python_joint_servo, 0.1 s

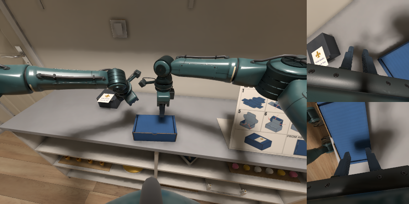R joints 99 18 -100 82 100 -84 -24, 498 -45 130, 0 0 -100, 100 -4 0, 37. L joints 103 31 -109 100 63 -61 25, 582 102 141, 60 -6 -80, -66 -61 -45, 22. Torso joints 325. Base. Camera 116 -2 485, 79 -1 -62, -1 -100 0
right.servo_j([1.735, 0.307, -1.747, 1.438, 1.748, -1.468, -0.424])
right.gripper.move(0.037)
left.servo_j([1.795, 0.546, -1.898, 1.741, 1.096, -1.069, 0.445])
left.gripper.move(0.022)
torso.move(0.325)
base.move(0.000, 0.000, 0.000)

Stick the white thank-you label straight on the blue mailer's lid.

right.servo_j([1.736, 0.311, -1.743, 1.420, 1.750, -1.476, -0.445])
right.gripper.move(0.000)
left.servo_j([1.798, 0.615, -2.026, 1.926, 0.588, -1.069, 0.490])
